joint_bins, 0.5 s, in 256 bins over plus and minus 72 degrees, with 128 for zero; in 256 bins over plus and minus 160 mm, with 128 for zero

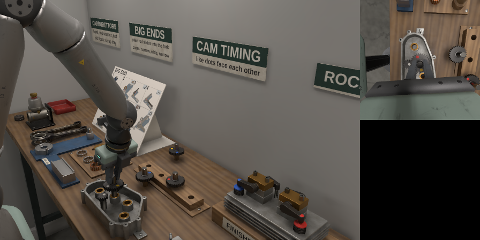R joints 24 16 32 134 18 34 -106, 381 103 98, -4 31 -95, 99 14 0, 16. Torso joints 542. Camera 53 -646 597, 56 74 -38, 79 -61 -1

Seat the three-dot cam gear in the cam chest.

127 132 127 129 127 124 128 1 128
